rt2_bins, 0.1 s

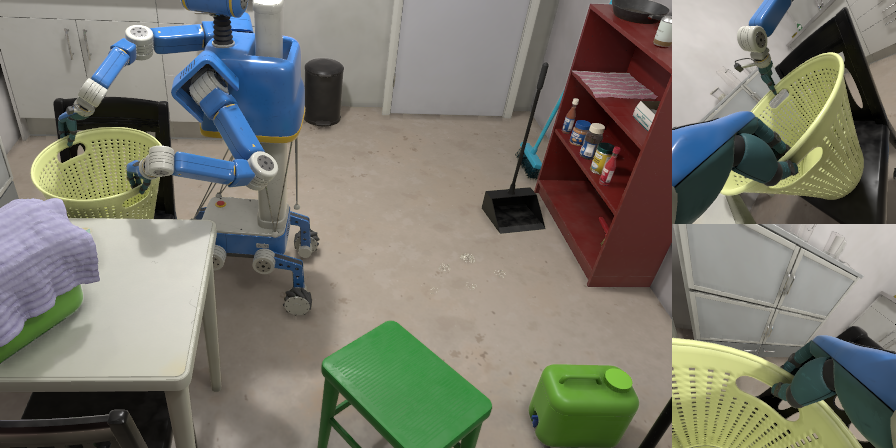R 548 264 780, 9 26 -96, 86 -51 -6, 0, tips 16 43 123, 21 56 125, 5 54 125. L 230 500 775, 18 -14 -97, -83 50 -23, 0, tips 16 -38 124, 21 -50 125, 7 -49 125. Base. Camera -412 2046 1844, 1 -80 -60, -100 -6 5

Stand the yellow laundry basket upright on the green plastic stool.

0 118 124 139 128 128 123 255 129 130 126 128 126 127 128 127 127 123 131 139 128 128 123 255 128 128 128 128 128 128 128 128 128 128 128 128
